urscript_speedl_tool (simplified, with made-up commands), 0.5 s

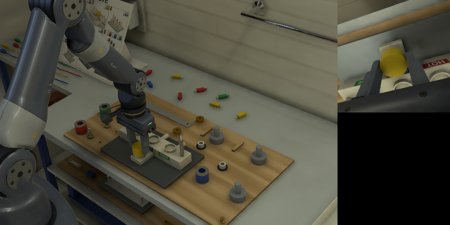R -151 937 1177, 0 100 0, -73 0 68, 40. Base. Camera 1768, -4 57 82, 100 7 0

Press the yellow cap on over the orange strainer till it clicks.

speedl(in_tool([0.003, -0.001, 0.028, 0.00, 0.00, 0.00]), a=5)
rq_move(253)
set_base([0.000, 0.000, 0.000])
